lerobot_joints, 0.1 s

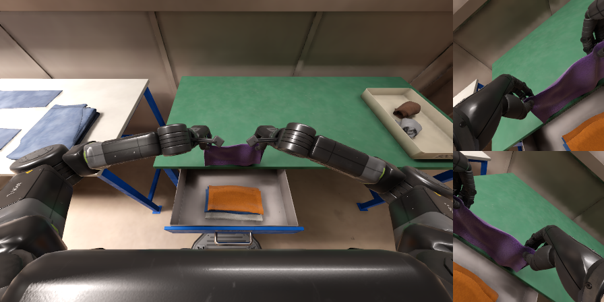R joints 49 46 -61 130 30 -82 67, 416 -121 945, 6 12 -99, 99 11 7, 0, tips 17 44 122, 22 60 126, 4 59 125, -13 54 121, -28 55 109. L joints 61 40 -76 127 30 -82 77, 417 75 944, 6 -12 -99, -99 12 -8, 0, tips 17 -46 121, 24 -60 126, 3 -58 125, -13 -53 122, -28 -55 109. Torso joints 335. Base. Head 0 54. Camera 72 0 1415, 57 0 -82, 0 -100 0
{"right_j1.pos": 48.6, "right_j2.pos": 46.0, "right_j3.pos": -60.8, "right_j4.pos": 129.8, "right_j5.pos": 30.3, "right_j6.pos": -81.8, "right_j7.pos": 66.9, "right_grip.pos": 0, "right_thumb_x.pos": 16.9, "right_thumb_y.pos": 44.2, "right_thumb_z.pos": 121.8, "right_index_x.pos": 21.8, "right_index_y.pos": 60.5, "right_index_z.pos": 125.8, "right_middle_x.pos": 4.3, "right_middle_y.pos": 58.6, "right_middle_z.pos": 124.8, "right_ring_x.pos": -12.6, "right_ring_y.pos": 53.6, "right_ring_z.pos": 121.1, "right_little_x.pos": -27.9, "right_little_y.pos": 55.0, "right_little_z.pos": 109.5, "left_j1.pos": 61.2, "left_j2.pos": 40.4, "left_j3.pos": -75.7, "left_j4.pos": 127.2, "left_j5.pos": 30.1, "left_j6.pos": -82.3, "left_j7.pos": 76.8, "left_grip.pos": 0, "left_thumb_x.pos": 17.4, "left_thumb_y.pos": -45.7, "left_thumb_z.pos": 121.2, "left_index_x.pos": 23.7, "left_index_y.pos": -60.2, "left_index_z.pos": 125.7, "left_middle_x.pos": 3.3, "left_middle_y.pos": -57.6, "left_middle_z.pos": 124.5, "left_ring_x.pos": -12.7, "left_ring_y.pos": -53.3, "left_ring_z.pos": 121.6, "left_little_x.pos": -28.0, "left_little_y.pos": -55.1, "left_little_z.pos": 109.3, "t1.pos": 334.6, "forward.pos": 0.0, "left.pos": 0.0, "turn_left.pos": 0.0, "pan.pos": 0.0, "tilt.pos": 54.3}

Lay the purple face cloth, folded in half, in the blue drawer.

{"right_j1.pos": 44.5, "right_j2.pos": 49.6, "right_j3.pos": -62.8, "right_j4.pos": 136.4, "right_j5.pos": 25.2, "right_j6.pos": -81.7, "right_j7.pos": 70.3, "right_grip.pos": 0, "right_thumb_x.pos": 19.4, "right_thumb_y.pos": 69.5, "right_thumb_z.pos": 108.5, "right_index_x.pos": 20.0, "right_index_y.pos": 40.2, "right_index_z.pos": 117.7, "right_middle_x.pos": 4.1, "right_middle_y.pos": 50.4, "right_middle_z.pos": 121.3, "right_ring_x.pos": -12.6, "right_ring_y.pos": 53.5, "right_ring_z.pos": 121.1, "right_little_x.pos": -28.0, "right_little_y.pos": 54.9, "right_little_z.pos": 109.5, "left_j1.pos": 57.9, "left_j2.pos": 40.2, "left_j3.pos": -78.0, "left_j4.pos": 133.2, "left_j5.pos": 24.0, "left_j6.pos": -86.3, "left_j7.pos": 80.8, "left_grip.pos": 0, "left_thumb_x.pos": 18.7, "left_thumb_y.pos": -68.9, "left_thumb_z.pos": 108.7, "left_index_x.pos": 20.3, "left_index_y.pos": -40.1, "left_index_z.pos": 117.5, "left_middle_x.pos": 4.1, "left_middle_y.pos": -49.8, "left_middle_z.pos": 120.9, "left_ring_x.pos": -12.7, "left_ring_y.pos": -53.2, "left_ring_z.pos": 121.6, "left_little_x.pos": -27.9, "left_little_y.pos": -55.0, "left_little_z.pos": 109.3, "t1.pos": 334.9, "forward.pos": 0.1, "left.pos": 0.0, "turn_left.pos": 0.0, "pan.pos": 0.0, "tilt.pos": 54.3}
